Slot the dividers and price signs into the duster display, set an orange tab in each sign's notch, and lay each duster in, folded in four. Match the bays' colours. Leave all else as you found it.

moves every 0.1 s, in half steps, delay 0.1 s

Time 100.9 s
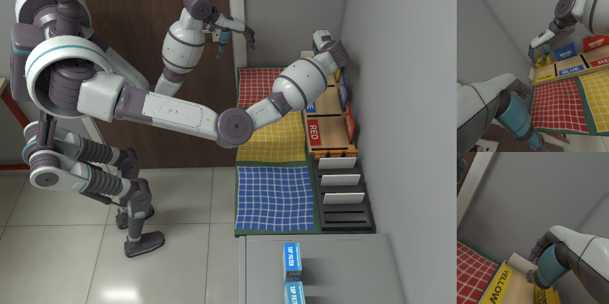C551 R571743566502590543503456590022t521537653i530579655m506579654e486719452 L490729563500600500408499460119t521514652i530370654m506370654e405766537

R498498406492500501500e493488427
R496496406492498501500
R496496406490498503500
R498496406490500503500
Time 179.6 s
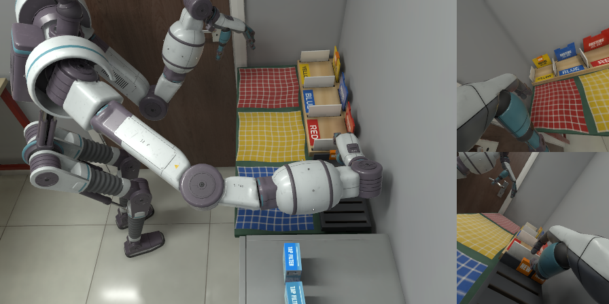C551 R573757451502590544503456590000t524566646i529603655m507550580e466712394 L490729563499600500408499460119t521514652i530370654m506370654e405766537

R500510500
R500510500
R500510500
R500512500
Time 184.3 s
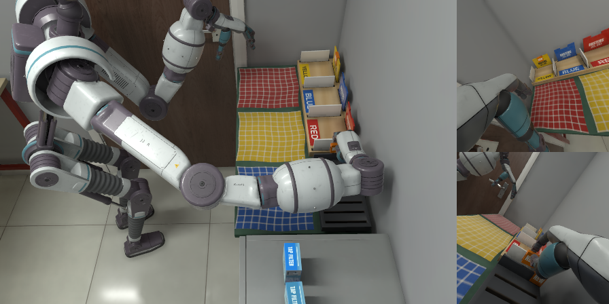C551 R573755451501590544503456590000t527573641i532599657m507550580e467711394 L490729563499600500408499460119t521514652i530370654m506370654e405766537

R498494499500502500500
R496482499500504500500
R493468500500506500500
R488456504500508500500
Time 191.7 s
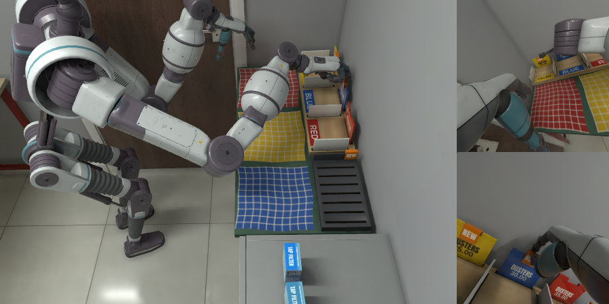C551 R584749529546589496588454489000t528574641i532599657m507550580e477731435 L490729563499600500408499460119t521514652i530370654m506370654e405766537

R500508500
R500508500
R500506500
R498506499
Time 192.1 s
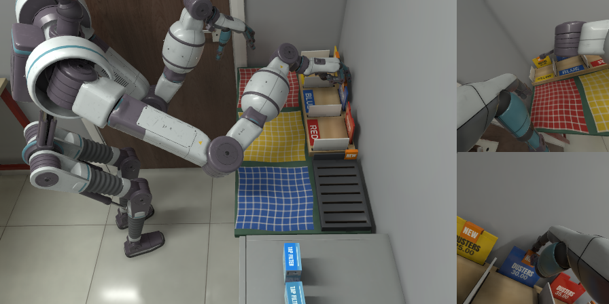C551 R584751529546589496588454489000t528574641i532599657m507550580e477732435 L490729563499600500408499460119t521514652i530370654m506370654e405766537

R497508500e501496496
R500508500
R500506500
R500506500
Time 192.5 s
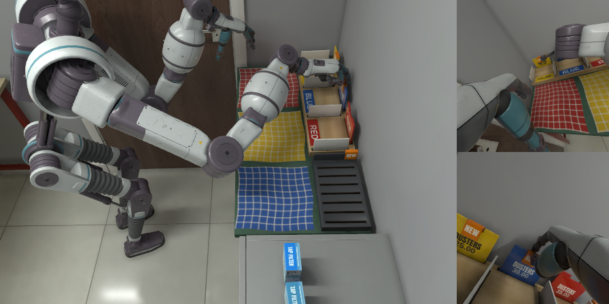C551 R584752529546589496588454489000t528574641i532599657m507550580e477731434 L490728563499600500408499460119t521514652i530370654m506370654e405766537

R500506500
hold
hold
Rt498492505i500502500
Rt497488506i500503500
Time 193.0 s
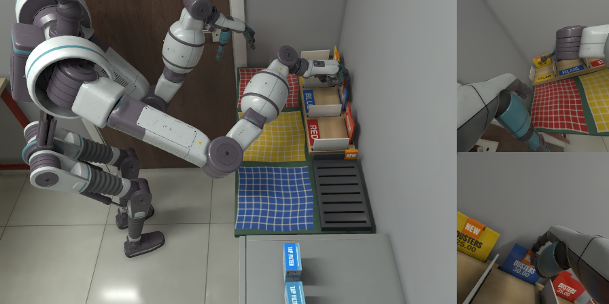C551 R584753529546589496588454489000t528574641i532599657m507550580e476732434 L490729563499600500408499460119t521514652i530370654m506370654e405766537

Rt497488506i500504500
Rt498492504
Rt499500500i499502499
R500500500t500503498i498503499
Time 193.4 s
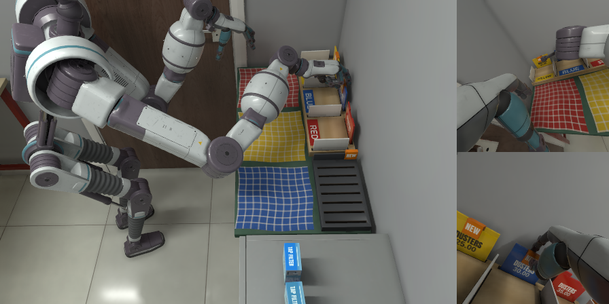C551 R584753529546589496588454489000t525562648i532603657m507550580e476732434 L490729563499600500408499460119t521514652i530370654m506370654e405766537

Rt501504498
Rt501503499i499501499
hold
hold
Ri500499500
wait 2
R500492500
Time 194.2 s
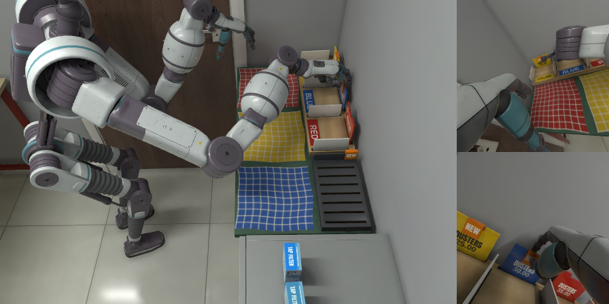C551 R584753529546589496588454489000t525566646i530604655m507550580e476732434 L490729563499600500408499460119t521514652i530370654m506370654e405766537

R500486500
R500482500
R498482499
R498482499
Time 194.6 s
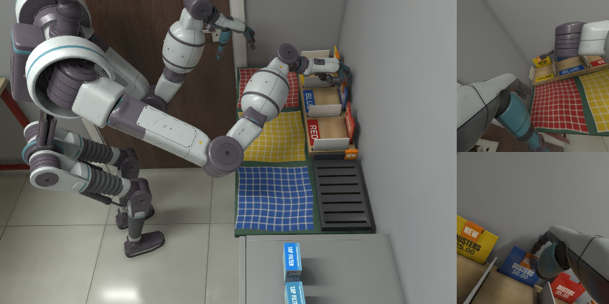C551 R584751529546589497588454489000t525566646i530604655m507550580e477731434 L490729563499600500408499460119t521514652i530370654m506370654e405766537

R500482500
R499482502
R499484502
R500490500
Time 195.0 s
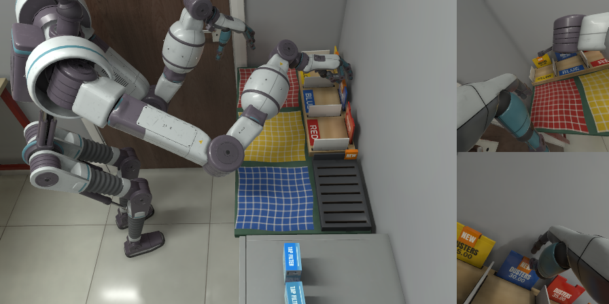C551 R583747529546589497588454489000t525566646i530604655m507550580e477730434 L490729563499600500408499460119t521514652i530370654m506370654e405766537

hold
hold
hold
Re497508505
Re487528515
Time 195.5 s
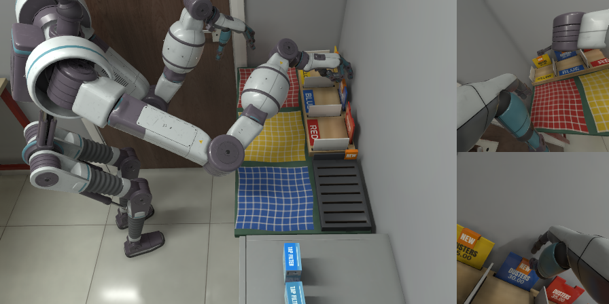C551 R584746529546589496588454489000t525566646i530604655m507550580e477730435 L490729563499600500408499460119t521514652i530370654m506370654e405766537

R499500502e479546527
Re475554531
R500502500498500499500e473552535
Re471552538
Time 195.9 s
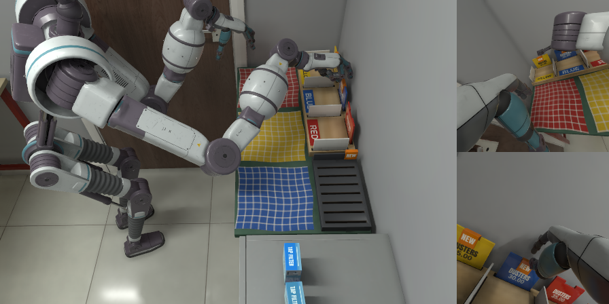C551 R583746529545589497588455489000t525566646i530604655m507550580e474738439 L490729563499600500408499460119t521514652i530370654m506370654e405766537

Re470550542
Re470548545
R500500500e469546547
R500500500e469544551
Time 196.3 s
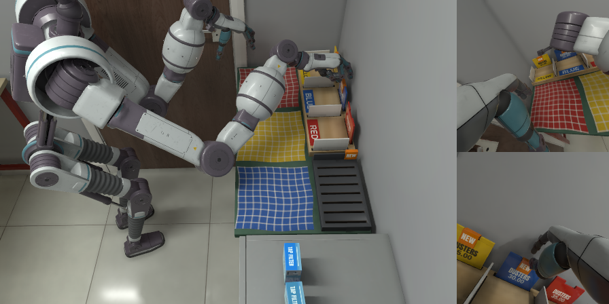C551 R584746529545589497588455490000t525566646i530604655m507550580e467748448 L490729563499600500408499460119t521514652i530370654m506370654e405766537

Re467542553
Re468538556
Re466534559
Re466532562
